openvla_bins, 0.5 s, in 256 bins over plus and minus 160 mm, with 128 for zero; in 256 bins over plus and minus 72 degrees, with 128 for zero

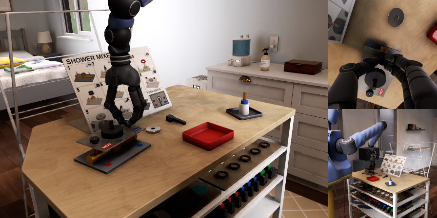R -120 32 906, 6 95 32, 94 6 -32, 12, tips 0 -20 176, 15 16 178, -15 15 177. Camera 420, -4 -94 -33

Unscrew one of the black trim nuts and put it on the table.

128 128 126 125 33 95 0 128 128 128 128 128 128 128 128 128
